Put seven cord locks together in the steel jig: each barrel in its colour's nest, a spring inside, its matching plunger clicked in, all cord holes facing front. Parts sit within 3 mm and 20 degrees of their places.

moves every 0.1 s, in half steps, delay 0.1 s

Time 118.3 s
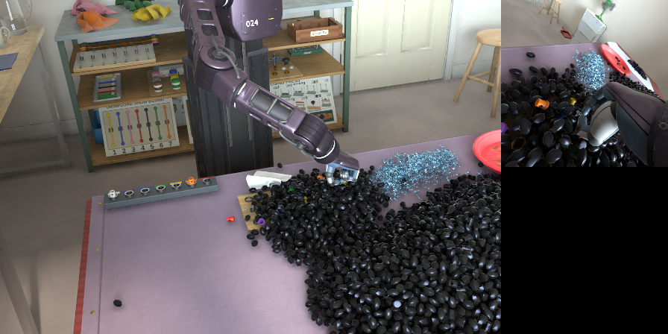C530 R539673529497600505591500541000t515530591i516545592m506536559r492534552l482533547e469602546

hold
hold
hold
hold
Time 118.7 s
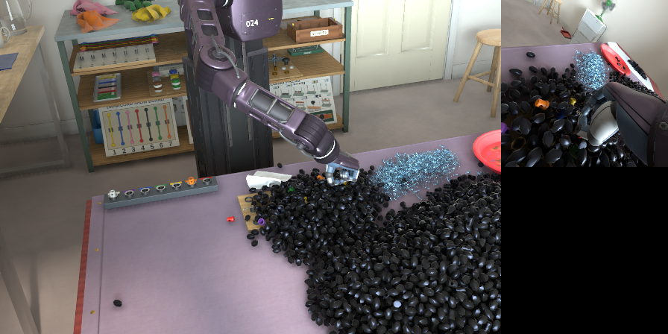C530 R539673529497600505591500541000t515530591i516545592m506536559r492534552l482533547e469602546

hold
hold
hold
hold
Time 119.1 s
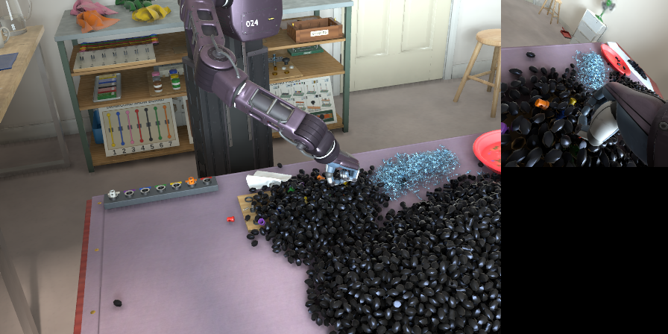C530 R539673529497600505591500541000t515530591i516545592m506536559r492534552l482533547e469602546

hold
hold
hold
hold
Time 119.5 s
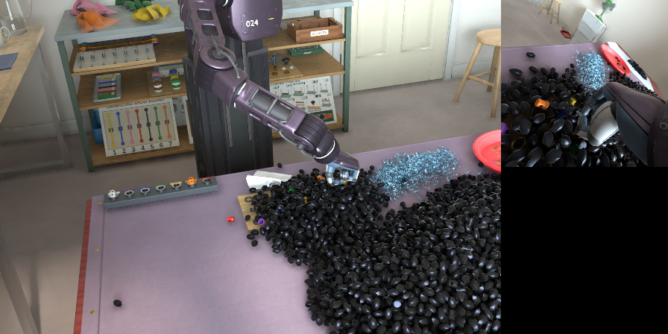C530 R539673529497600505591500541000t515530591i516545592m506536559r492534552l482533547e469602546

R499490502
R499480502
R499466502496500500500e485470485
R494458504491502501500e474460480
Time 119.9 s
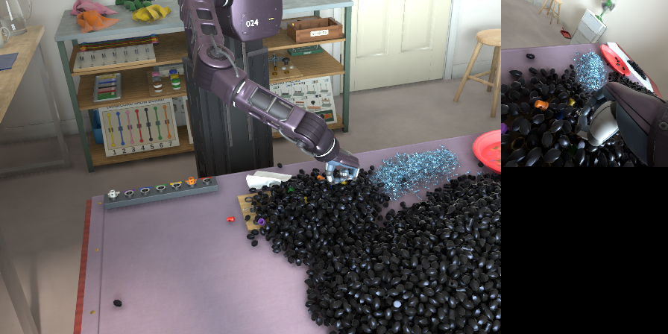C530 R539671529497600504591501541000t515530591i516545592m506536559r492534552l482533547e467599545

R471458507482508501500e444442474
R446466514473514502500e424432474
R429478520466516503500e422426480
R425488523464514502500
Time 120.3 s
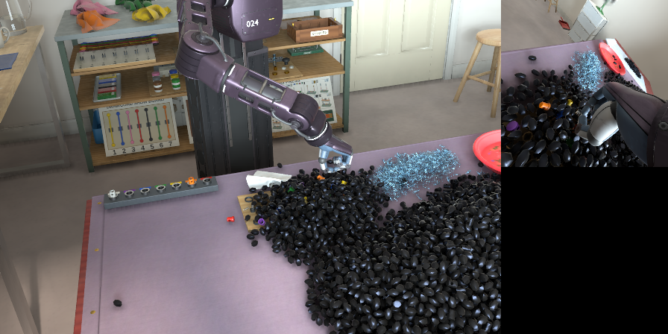C530 R532664530496599490594507534000t515531591i516544592m506536559r492534552l482533547e454586540

R426496525467514501500
R427500523469514502500
R428502521468514504500
R427502519464514502500
